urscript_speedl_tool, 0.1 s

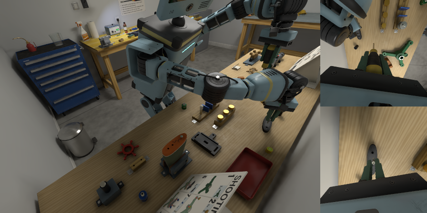R 491 553 502, -2 100 0, -95 -2 32, 10. L 457 306 632, 0 100 -1, -53 0 85, 29. Base. Camera 619, -6 65 76, 100 9 0

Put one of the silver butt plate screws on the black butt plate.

speedl(in_tool([0.000, 0.000, 0.000, 0.00, 0.00, 0.00]), a=5) # right
rq_move(238) # right
speedl(in_tool([0.000, 0.000, 0.000, 0.00, 0.00, 0.00]), a=5) # left
rq_move(254) # left
set_base([0.000, 0.000, 0.00])
